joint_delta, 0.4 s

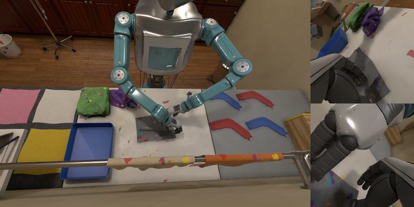R joints 74 7 -79 60 81 -47 -47, 579 55 57, 26 -1 -96, 4 100 0, 33, tips 15 23 124, 21 71 125, 4 71 125. L joints 93 32 -114 96 98 -28 -30, 473 55 50, 7 -1 -100, -12 99 -2, 33, tips 15 -23 124, 21 -71 125, 4 -71 125. Torso joints 301. Base. Camera 812 -132 905, -45 9 -89, 2 100 9

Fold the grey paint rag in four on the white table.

R470461499428506531445501t500500500i500500500m500500500 L474485485470505526476501t500499500i500501500m500500500 B500500500
